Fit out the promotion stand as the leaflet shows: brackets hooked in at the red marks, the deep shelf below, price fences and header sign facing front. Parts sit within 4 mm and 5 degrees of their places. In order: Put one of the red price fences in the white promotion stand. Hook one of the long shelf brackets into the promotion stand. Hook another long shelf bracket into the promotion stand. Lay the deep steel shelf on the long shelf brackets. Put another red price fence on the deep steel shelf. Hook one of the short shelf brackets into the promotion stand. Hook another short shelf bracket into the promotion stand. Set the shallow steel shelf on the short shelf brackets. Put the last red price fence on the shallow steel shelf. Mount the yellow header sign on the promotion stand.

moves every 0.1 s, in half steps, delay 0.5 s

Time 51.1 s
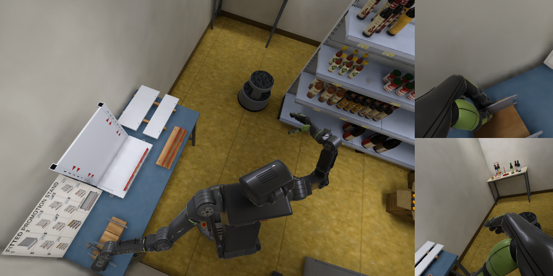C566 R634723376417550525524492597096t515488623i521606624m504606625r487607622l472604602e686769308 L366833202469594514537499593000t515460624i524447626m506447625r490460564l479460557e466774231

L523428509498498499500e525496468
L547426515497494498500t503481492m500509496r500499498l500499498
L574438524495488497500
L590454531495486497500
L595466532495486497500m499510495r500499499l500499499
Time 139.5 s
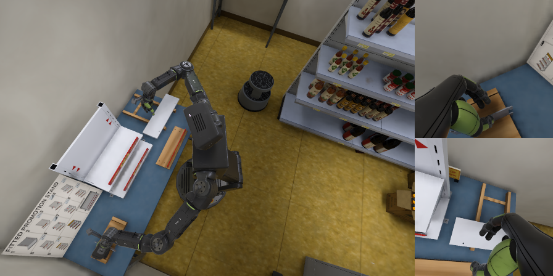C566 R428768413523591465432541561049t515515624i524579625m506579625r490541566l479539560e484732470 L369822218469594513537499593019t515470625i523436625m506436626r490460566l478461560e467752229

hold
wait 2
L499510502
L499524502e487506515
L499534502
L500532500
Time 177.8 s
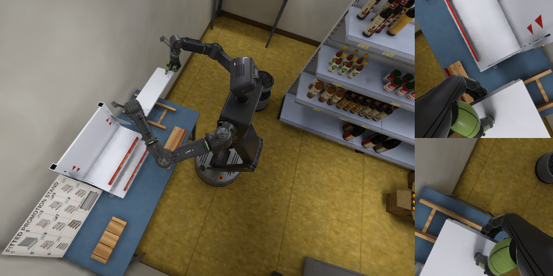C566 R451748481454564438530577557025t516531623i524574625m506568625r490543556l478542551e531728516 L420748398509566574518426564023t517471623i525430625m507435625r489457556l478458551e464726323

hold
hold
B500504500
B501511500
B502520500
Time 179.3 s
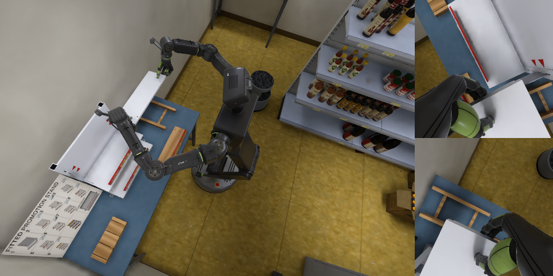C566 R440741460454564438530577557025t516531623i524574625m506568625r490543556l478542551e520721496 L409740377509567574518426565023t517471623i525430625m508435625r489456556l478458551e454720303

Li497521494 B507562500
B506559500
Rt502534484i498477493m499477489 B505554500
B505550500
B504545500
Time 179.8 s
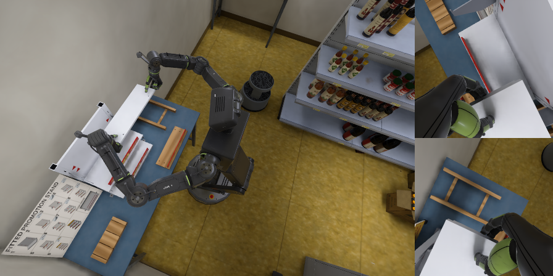C566 R424741428454564438530577557025t515531623i524574625m506568625r490543556l478542551e502722462 L393740345509566574518426564023t517471623i525430625m510435626r489456556l478458551e436720269

B504540500
B503532500
B503524500
R503496495503498499500 B502516500
R504496498 L510494515494502503500 B501509500
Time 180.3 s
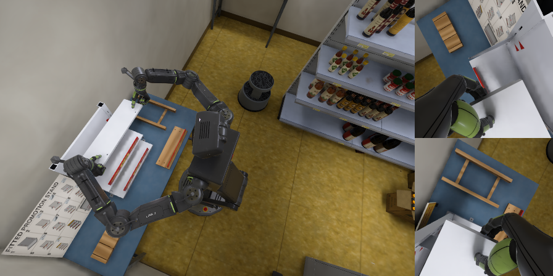C566 R410741401454564438530577557025t515531623i524574625m507568625r490543556l478542551e489722437 L379740318509566574518425564023t517471623i525430625m510435626r489456556l478458551e423720243

Li497520494m495523488
hold
hold
Li497522494m506519490
hold
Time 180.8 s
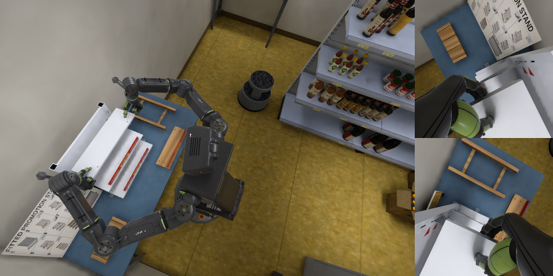C566 R403741389454564438531577556025t516531623i524574625m507568625r490543556l478542551e483722426 L372740306509566574518425564023t517471623i525430625m510435626r489456556l478458551e417720233

Lt500462482i497522493m506520489
hold
hold
L506496506
R497496485503500495500 L503500499494500499500t499462482m500522488
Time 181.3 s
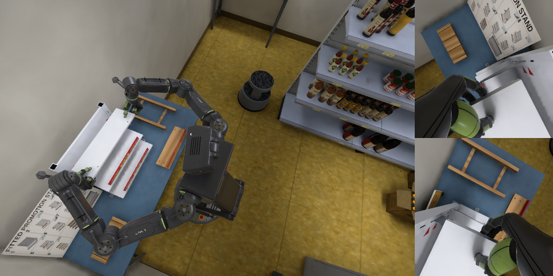C566 R403741389454564438531577556025t515531623i524574625m507568625r490543556l478542551e483722426 L373740306509566574518426564022t516470623i525430625m500436626r489456556l478458551e417720233

R491496476503498488500e471478474 L498504492492500493500e496488514
R483494469503498483500e461462464 L487504486491500488500e494474522
R476490470501500482500e458458457 L480500486489500487500e494468531
R479500481e469468466 L480506498491502492500t499462482i497520494m493523487e491474532
R485512494e481486480 L489514512e495488525
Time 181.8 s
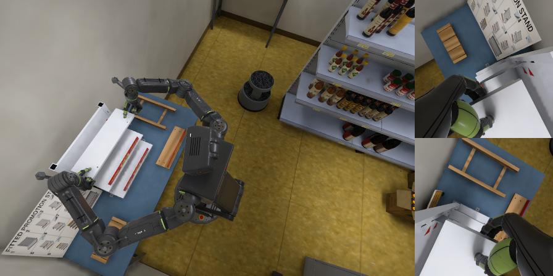C566 R403741389454564438531577556025t515531623i524574625m507568625r490543556l478542551e482721425 L373740306510566574518425564022t516470623i524430625m506435626r489456556l478458551e417720233

R496508500 L498510515
hold
hold
R501494491
hold
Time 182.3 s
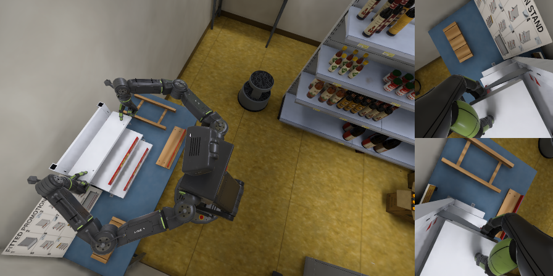C566 R398742385462567436540574554025t515531623i524574625m507569625r490543556l478542551e476715419 L367742302517566573509425566022t514470623i525430625m503435626r489456556l478458551e417715236

R500496493504498498500
R497496494503498495500 L500500507492502498500t500463482i497522493m506523486
R492498493502498489500 L495502509491502492500
R488498493501500487500t504534484m498476488 L491504508490502490500
R486500492501500487500 L489506507487502490500t499463483i497521494m499523487
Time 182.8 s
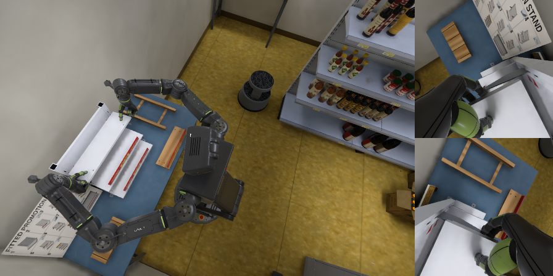C566 R398743385462567436540574554025t515531623i524574625m507568625r490543555l478542551e476715419 L367743303517566573509425566021t514470623i524430625m499436626r489456556l478458551e417715236

R485502494501498487500 L489508507489502491500
R489506496502498489500 L491510511490502494500
R491508495 L494512510
R493510496504498498500 L496512511492502502500
R492506498504498498500 L496508511
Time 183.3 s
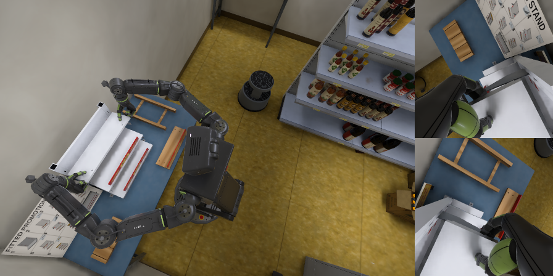C566 R395744385466568435545572552025t514531623i524573625m505569625r490543556l478542551e471714413 L364744303523566572503426567022t514470623i524431625m507435626r489456556l478458551e415715243

R492500498t504526490i498482496m502481492 L497502512t500471489i498516496m496518491
R496496495t501509498i499494499m501493498 L501498510t500490497i499505499m498506497
Rt500499500i500501500m499501500 Lt500501500i500499500m500499500
Rt500497500i500503500m499503500 Lt500503500i500498500m501497500
Rt500495500i500503500m499504500 L505496507t500505500i500497500m502496499
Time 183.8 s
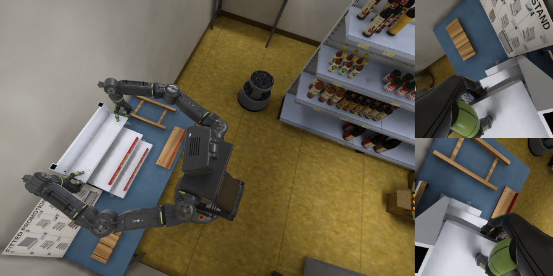C566 R392747386470569434550570551025t514531623i524573625m503569625r490543556l478542551e467714408 L360748303526566570498428569022t514470623i524431625m510435627r489456556l478458551e413715251

Rt501483501i500509500m501510499r500497503l501498502 Lt500515501i500488500m500484498r500502504l500501504
Ri500510500m502510499r500498504l500499503 Lt501515501i499487499m499484497r500501505l500501503
Rt501490501i500508500m502508499r500498509l501498506 Lt501509501i499487499m496488498r501502508l501502506
Rm502504499r500499505l500499503 Li499488499m497500499r501500506l501500503
Ri500497500m502501499l501498503 Lt500499500i500489500m498504501r500500503l500500503
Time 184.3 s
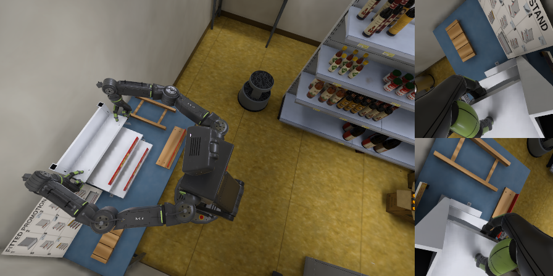C566 R391747386471570434550569552031t514529623i524578625m504573626r490543556l478542551e466714406 L360748304526568569500429570029t514473623i524426626m510431627r489456556l478458551e413714253

Ri500492500m502499499r500500502l501499503 Lt500499500m499505501r500501502l500500502
Ri500491500m501497500 Li500489500r500501501
Ri500492500m500497500r500500502
Ri500493500m499497501 Lr500501500l501500501
Ri500493500l500500501 Li500489500
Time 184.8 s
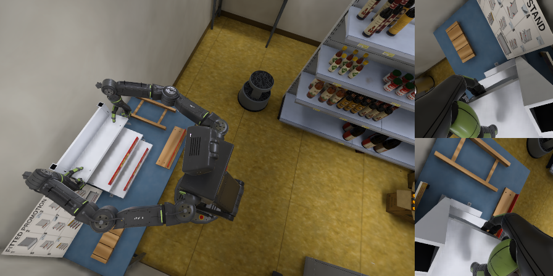C566 R390747386472570435550569552058t515514624i524589626m506585625r490540563l478540556e466713406 L360747305526569568501429571054t515487624i523418625m507417624r490458565l478460557e413714253

Ri499493499m499498500
Ri499493499m500498500 Ll500501501
Li501489500
Ri500494500 Li501488500
R504494498 L504502498
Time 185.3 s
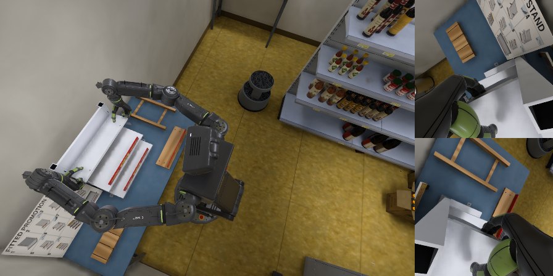C566 R391747386472570435550569552053t515514624i524582626m507582625r490540566l479539559e466713406 L360747305526569568501430571052t515486624i523417625m506421625r490460566l479460559e413713253

R503492499i500494500r500501500 L504502498
R503490499 L504500498
R503490499 L505498496r500499500
R503490499 L503496495
R504490500 L503496495i500491499
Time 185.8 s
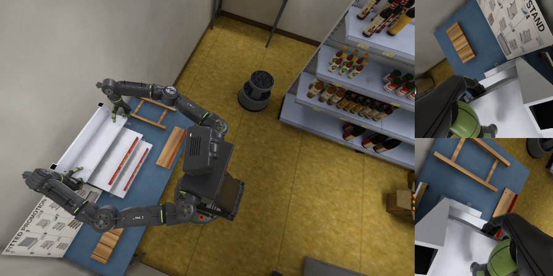C566 R391747386472570435550569552051t515514624i524580625m507579625r490540566l479539560e466713406 L360747305526569568501430571052t515486624i524416626m506421625r490460566l479461560e413713253

R504492500i500495499 L504496498
R503494502 Li500495499
hold
Li500498499
Li500499499m500501499
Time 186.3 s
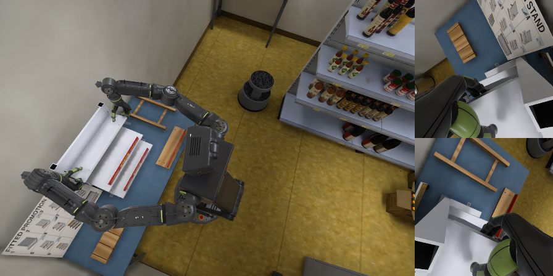C566 R391745386472570435550569552050t515514624i524579626m507579625r490541566l479539560e466713406 L359746304526569568501430571055t515486624i524411626m506420626r490460566l479461560e413713254

Ri500497500 Li500500499
Li500501500
Li500502501
R504496500 L504496500i500503501
Ri500497500 L506496501i500504501
Li500506500
Li500507500m500501500
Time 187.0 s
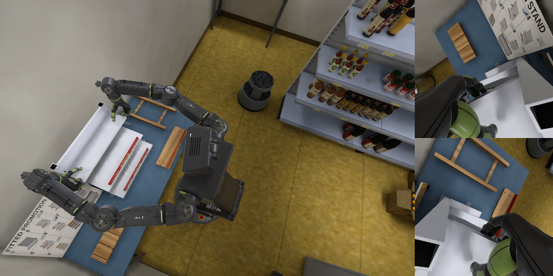C566 R391745386472570435550569552050t515514624i524578625m507579625r490541566l479539560e466712405 L359746304526569568501430571055t515486624i524411624m506421625r490459566l479461560e413713254

Li500507500r500501500
Li500507500
L504496500i499507499
R507498508i500497499 L503496495m500499500
R508498514r500499500 L500498488501500503500i499507499
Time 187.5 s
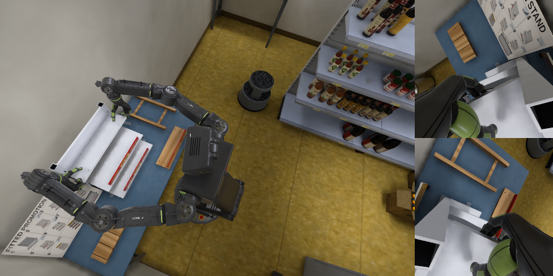C566 R391745386472570435550569552050t515514624i524579626m507579625r490541566l479539560e466712405 L360746304526569568500430571053t515486624i524415625m506420625r490459566l479461560e413713253

R510504510502500504500 L502502489501500505500i500505500
R507512504503500506500 L503510495501500505500r500499500
R506516501502500508500 L505510499503500506500i500503500
R505514499500500507500 L504510500503500506500i500503500
R505510499501500505500i499500500 L504510500503500506500
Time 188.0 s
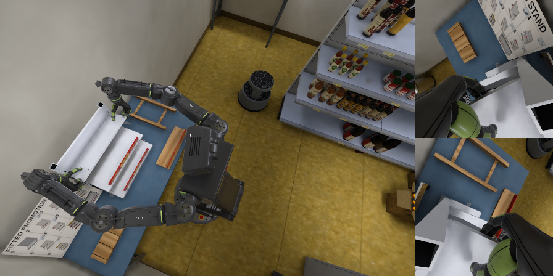C566 R391745387472570435550569552050t515514624i524578625m507579625r490541566l479539560e466712406 L359746303526569568501430571049t515486624i523421625m506421625r490460566l479461560e413713252

R504510500503500506500i500502501 L504510500502500508500i500501500
R503510499503500506500m499498500 L503512499502500508500i501499501m500498501
R503510499503500506500m499497500 L502516501501500505500i501497501m500496502
R502510501503500506500 L501518503501500505500i501494501m500494502
R500512500501500505500m500497500 L501520503503500506500i501492501m501492503
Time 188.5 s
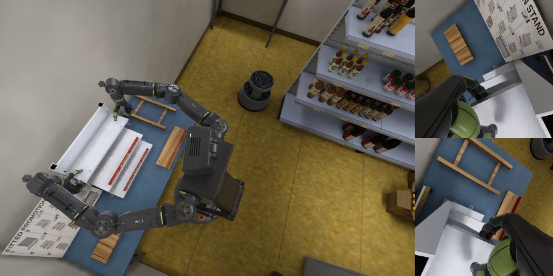C566 R392748388468570436546571554050t515514624i524577625m507581625r490540566l479539560e470715411 L359749302522568569504428569047t515486624i523424625m506422624r490460566l479461560e414716247

R501512498501500505500 L502524501503500506500i501489501m501489503
R500510500500500507500 L499526497502500504500i502487501m501487503
R501508503501500505500 L496528495501500503500i502485501m501484503
R502508508502500504500 L494530490501500503500i502482501m501482504
R504506514m500501500 L492530486i503480501m502479504
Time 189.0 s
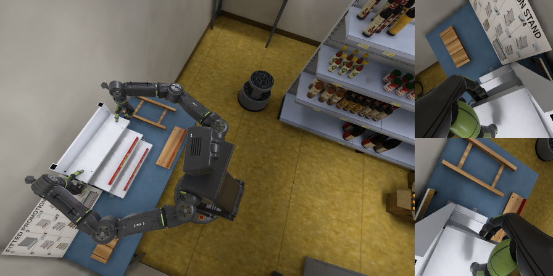C566 R392751389463570438542572556050t515514624i524579626m506579625r490540566l479539560e472718415 L360750302518568571510427568042t515486624i523429625m506428624r490460566l479461560e415718242

R504502514 L489530482i503477501m502476504
R500500507e506492506 Li503475501m502474504
Rm500501500 L494530490i503474500m503472504
Li504472500m503470504
Li504472500m503469504
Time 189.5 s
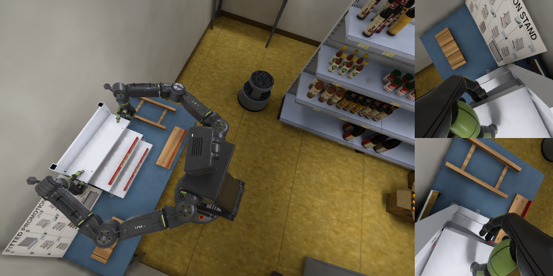C566 R393753390460569439538573557049t515514624i524579626m506578625r490540566l479539560e474720418 L360751301515567573514426566039t515486624i523431624m505431623r490460566l479461560e415719239

Li504471499m503468503
Li503470499m503467503
R495500497 Li503470498m503466502
R492502498 Li503469498
R491502495 Li503469498m503466501
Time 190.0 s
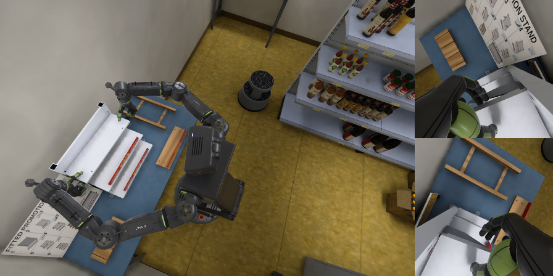C566 R394754392460569439538573557050t515514624i524579626m506579625r490540566l479539560e475719418 L359750300514567573514426566042t515486624i523428624m506428623r490460566l479461560e415718239

hold
L495542493m503466501
Li503470497
L495546493
R493502492 L495554493i503469497m503466501
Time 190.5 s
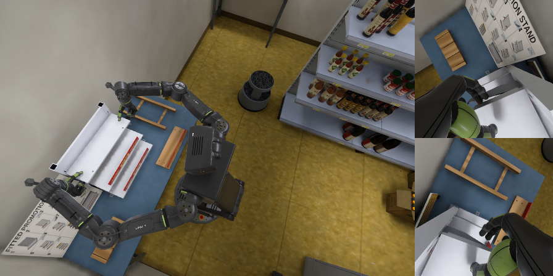C566 R394754392460569439538573557050t515514624i524579626m506579625r490540566l479539560e475719418 L359749300514567573514426566046t515486624i524424625m506425624r490460566l479461560e415718239

R491504488 L494560490
R488504484 L493568489
R493500500 L492504498501500498500t500499500i503469497m503465501
R494500506
Li501485498
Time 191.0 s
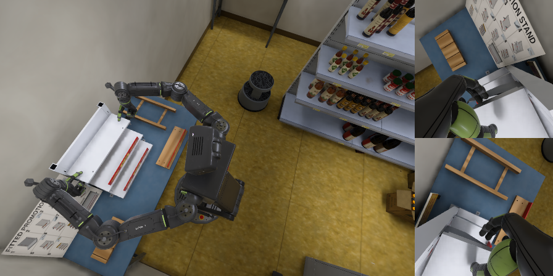C566 R393754392460569439538573557050t515514624i524579626m506579625r490540566l479539560e474719418 L359749300514567573514426566047t515486624i524424625m506424624r490460566l479461560e415718239

Li498518503m503474499
Li498525503m503475500
L501518498t500498500i498505501m502484500
R498498492 L502518504t501484498i499502500m500504499r500500498l500499498
R496496484 L505516512t503470493i498509500m500516497r500500497l501500497
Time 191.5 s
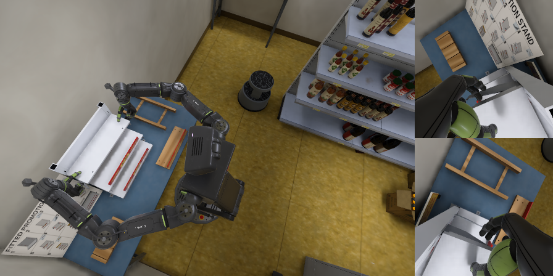C566 R392754391460569439538573557050t515514624i524579626m506579625r490540566l479539560e474719417 L358747300514567573514426566064t515485624i526395622m506417626r490460566l479461560e415717239

R496490484501500503500 L505512515501500503500t504462487i498520499m500520495r500500497l501500497
R501482491 L508506514502500504500t499516502i500505500m501496502r500500502l500500501
R504478500501500505500 L512502516504502505500m501491503r500500502l500500502
R506476501501500505500 L513502517505502507500t497532507i502493500m501489504
R505476503501500505500m500496499 L511510513503500506500t499512501i501498499m500490503r500500501
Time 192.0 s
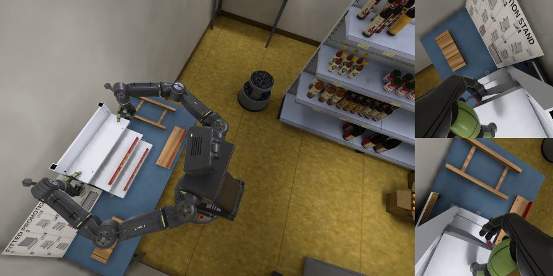C566 R392754390460569439538573557050t515514624i524579626m506579625r490540566l479539560e474719417 L358748300514567573514426566043t515476623i524413626m506422624r490460565l478461559e415718239

R503480502501500505500m500496499 L507516508504500505500t500503500m500490503
R501490498501500505500i499496499 L502520501504500505500m500488503
R500500496503500506500i499494499m500499500r500501501 L502522501504500505500i500500501m501486504
R499510495503500506500i499493499 L502524501504500505500m501483504
R499512497503500506500i500492499 L502528504503500506500m501480504
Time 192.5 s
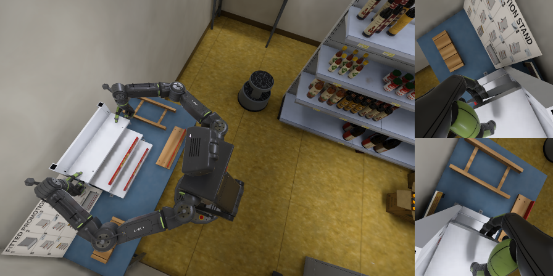C566 R391751388458568440536573558053t515514624i524582626m506582626r490540566l479539560e474718417 L359749301512567573517426565045t515483624i523421626m506425623r490460565l479461559e416719237

R499512497503500506500 L501530505503500506500m502476505
R498512496502500508500i500491499 L501532505502500504500m502472506
R498512496502500508500 L501534505502500504500m502469506
R498512496503502506500i499491500m500501500r499500500 L501536505502500504500m502465506
R498510499503502506500i499491500 L499538502502500504500m502461506
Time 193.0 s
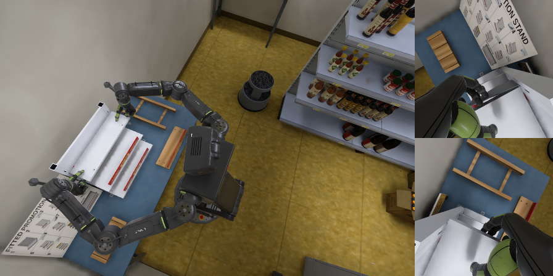C566 R392749389455567442532573560052t515514624i524583625m506579625r490540566l479539560e476718420 L359750302507565575522425563045t515486624i524421626m506431622r490460566l479461559e417721233

R499510502i499491500 L496540495m503458506
R500508507501500503500i499491499 L493540492500500500500m503455505
R502504513i499493499 L491540488m503452504
R500502512 L491538488m503450504
Ri500504501r501500500
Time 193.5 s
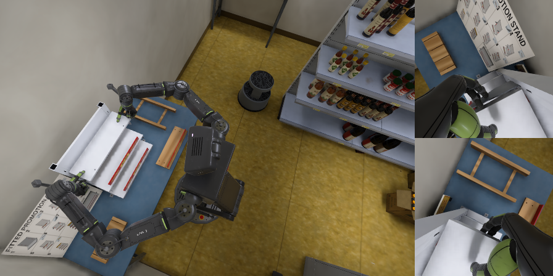C566 R393752389451566443528574561051t515514624i524581625m506579625r490540566l479539560e478720422 L360751302504564577525425561042t515486624i524421626m506436620r490460566l479461559e418722230

Ri501507501
L495538497498500499500
hold
hold
Ri500501500 Lm502449504
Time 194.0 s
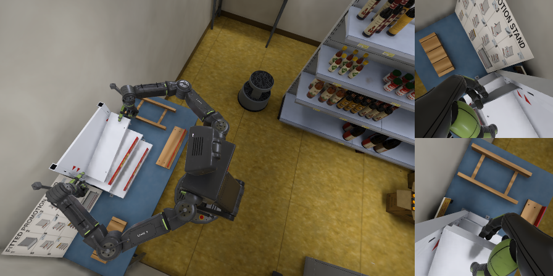C566 R394753391449565443526574562047t515514624i523572625m506580625r489540566l479539560e481721424 L359752300503563578527425560041t515486624i524421626m506438620r490460566l479461559e419723229

R494502499
hold
R494502499
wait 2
R493494500 L491524495
R492486502 L487510495
R494480503 L484488495e497488510
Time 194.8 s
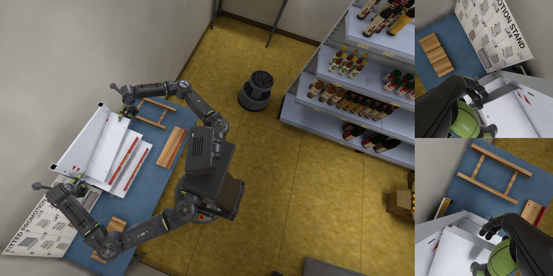C566 R393753391449565444526574562050t515514624i524579626m506580625r490540566l479539560e481722424 L359752300503563578527425560041t515486624i524421626m506439619r490460566l479461559e419723228

R495476504e499482497 L482474494500500500500t500498500i500502500m503460503e498482508
R499466506 L483452490503504511500m500518501e499478502
R508452507 L484464484504508521500m499531501
R512446507502498501500 L480498482505510531500m498527500
R516448512503496499500m500499500 L473534482505510535500
R531470514507490500500 L468552484507510536500
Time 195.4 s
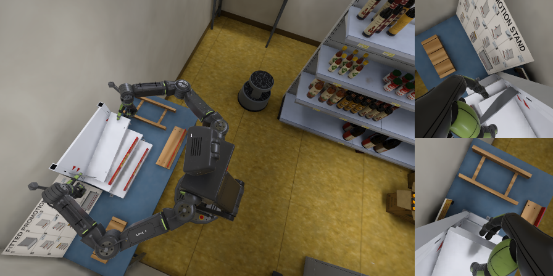C566 R392751392449565444527574562050t515514624i524579626m506580625r490540566l479539560e480720423 L356750299504564577526425561065t515486624i524421626m508391625r490460566l479461559e418722230

R550498517511484502500 L465558484508508537500
R562516520511480502500 L467560485508508537500
R565522519512478500500 L471558486508508537500
R563524515512480500500 L473558487508508537500
R563528515512480500500 L474562485508506537500
